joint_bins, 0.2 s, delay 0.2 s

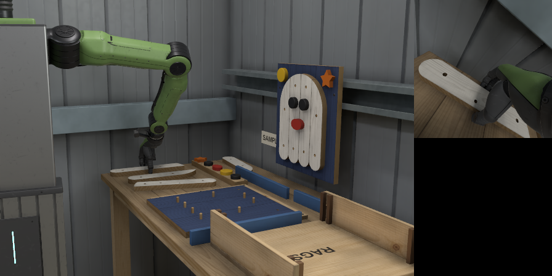R joints -53 85 101 -8 81, 338 -459 14, 0 0 -100, 100 8 0, 61, tips 15 8 124, 24 85 125, 6 84 125, -10 40 66. Torso joints 783. Base. Camera -1489 -102 486, 93 -31 -19, -31 -95 0

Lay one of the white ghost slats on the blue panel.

128 128 128 128 128 107 128 128 128 128 126 128 128 126 128 128 128 128 128 128 128 128
